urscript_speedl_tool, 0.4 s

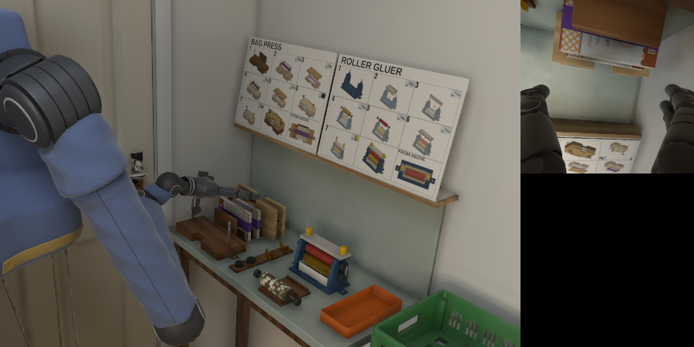R -60 670 1634, 67 29 68, -73 9 68, 152, tips 0 -106 167, 15 104 169, -15 104 169. Base. Camera 837, 2 35 94, 100 -5 0

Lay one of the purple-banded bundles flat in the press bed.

speedl(in_tool([0.036, -0.002, 0.060, 0.16, 0.13, 0.23]), a=5)
rq_move(0)
set_thumb([0.000, 0.000, 0.000])
set_index([0.000, 0.000, 0.000])
set_middle([0.000, 0.000, 0.000])
set_base([0.000, 0.000, 0.000])
